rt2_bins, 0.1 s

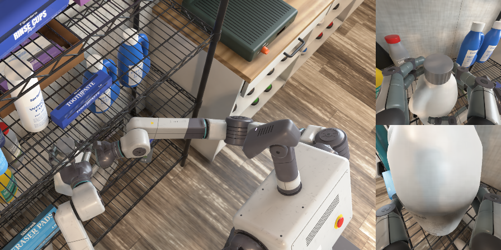R 802 292 109, 56 77 -32, 81 -59 0, 111, tips 0 -66 146, 12 63 147, -12 62 147. L 801 301 239, 88 -39 -27, -41 -91 -1, 50, tips 0 33 145, 12 -33 146, -12 -34 146. Camera 205 648 1517, 25 -45 -85, -75 -65 12

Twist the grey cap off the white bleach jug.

0 128 128 128 128 128 128 61 128 128 128 128 128 128 128 128 128 128 128 128 128 128 147 185 128 128 128 128 128 128 128 128 128
